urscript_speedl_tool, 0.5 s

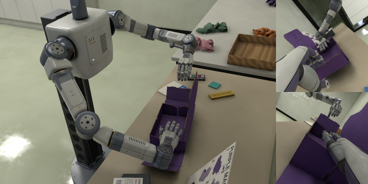R 72 952 928, 5 86 51, 34 -50 80, 29, tips 54 104 74, 27 144 97, 4 153 102, -18 145 97, -40 121 88. L 182 812 1274, -14 91 -40, 29 42 86, 39, tips 15 -20 124, 22 -74 125, 4 -74 125, -12 -74 122, -28 -77 110. Base. Camera 964, -4 57 82, 100 7 0

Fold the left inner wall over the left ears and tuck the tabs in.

speedl(in_tool([0.000, 0.000, 0.000, 0.00, 0.00, 0.00]), a=5) # right
rq_move(172) # right
set_thumb([0.004, -0.001, 0.002]) # right
set_index([0.000, 0.000, 0.000]) # right
set_middle([0.000, 0.000, 0.000]) # right
set_ring([0.000, 0.000, 0.000]) # right
set_little([0.000, 0.006, -0.008]) # right
speedl(in_tool([0.004, 0.033, 0.053, 0.08, 0.00, -0.01]), a=5) # left
rq_move(93) # left
set_thumb([0.000, 0.024, 0.001]) # left
set_index([-0.002, -0.023, 0.000]) # left
set_middle([0.000, -0.022, 0.000]) # left
set_ring([0.000, -0.022, 0.000]) # left
set_little([0.002, -0.016, 0.000]) # left
set_base([0.000, 0.000, 0.000])
